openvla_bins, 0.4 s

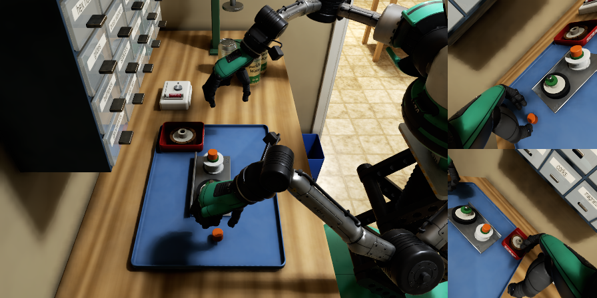R 13 -133 948, 0 74 68, -98 14 -16, 75, tips 15 2 124, 24 91 125, 6 92 125, -10 40 66, -21 39 60. L -11 148 748, 0 73 68, 98 15 -16, 37, tips 15 -21 125, 23 -73 125, 6 -73 125, -10 -41 66, -21 -39 59. Base. Camera 681, -1 -73 -68

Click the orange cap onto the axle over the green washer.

128 128 128 128 128 128 199 128 128 128 128 128 128 128 128 128 128 128 128 128 128 128 128 134 131 128 128 128 89 128 126 128 128 130 128 128 130 128 128 128 128 128 128 128 128 128 128
